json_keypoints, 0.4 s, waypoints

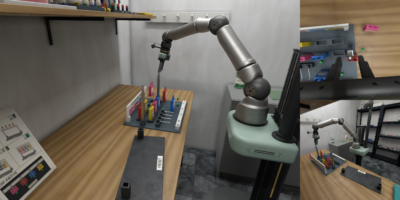R 588 -345 247, 19 0 -98, 0 -100 0, 37. Base. Camera 306 994 573, 24 -89 -38, -96 -26 1
{"arm": {"points": [565.3, -344.4, 365.0, 588.4, -316.0, 247.1, 588.4, -373.3, 247.3]}, "base": [0.0, 0.0, 0.000]}

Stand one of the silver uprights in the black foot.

{"arm": {"points": [581.6, -347.2, 302.2, 604.7, -319.2, 184.5, 604.7, -375.3, 184.5]}, "base": [0.0, 0.1, 0.000]}
